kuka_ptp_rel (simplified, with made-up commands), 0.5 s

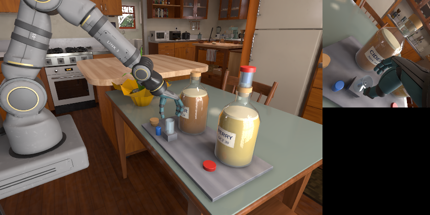R joints -1 15 -13 122 33 8 -33, 498 -77 118, 0 0 -100, 98 -17 0, 50, tips 12 8 105, 18 70 105, 3 70 105. Torso joints 531. Base. Camera 117 -607 423, 50 78 -39, 84 -54 -1

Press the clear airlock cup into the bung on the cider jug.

PTP_REL {A1 15.25, A2 5.09, A3 16.44, A4 0.77, A5 3.68, A6 -7.31, A7 -6.39}
GRIP(49.8)
